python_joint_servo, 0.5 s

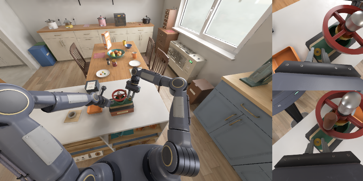R joints 17 67 53 64 -35 91 -105, 514 -68 122, -43 36 -83, 65 76 0, 25. L joints -10 31 -3 113 4 10 -40, 511 89 123, 43 -35 -83, -64 -77 -1, 24. Torso joints 507. Base. Camera 51 -17 720, 66 -15 -73, -22 -98 0
right.servo_j([0.296, 1.173, 0.926, 1.113, -0.615, 1.592, -1.840])
right.gripper.move(0.025)
left.servo_j([-0.176, 0.540, -0.047, 1.981, 0.066, 0.171, -0.700])
left.gripper.move(0.024)
torso.move(0.507)
base.move(0.000, 0.000, 0.000)

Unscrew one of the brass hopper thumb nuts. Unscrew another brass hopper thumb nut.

right.servo_j([0.323, 1.148, 0.920, 1.164, -0.590, 1.527, -1.773])
right.gripper.move(0.037)
left.servo_j([-0.075, 0.547, 0.049, 1.950, 0.054, 0.233, -0.800])
left.gripper.move(0.038)
base.move(0.000, 0.000, 0.001)
